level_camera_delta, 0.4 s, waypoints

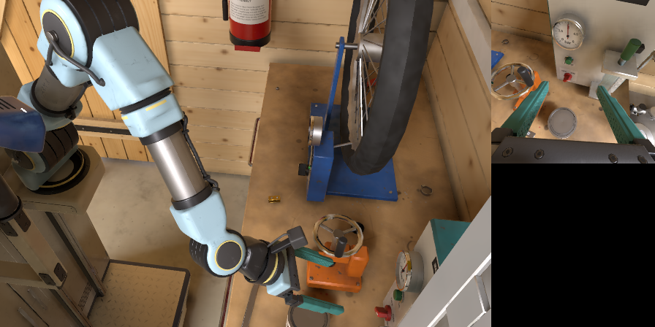R 148 693 332, 80 60 5, 6 0 -100, 80. Camera 1715, 0 74 67, 100 1 0

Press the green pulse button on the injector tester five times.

R492492497500500500500
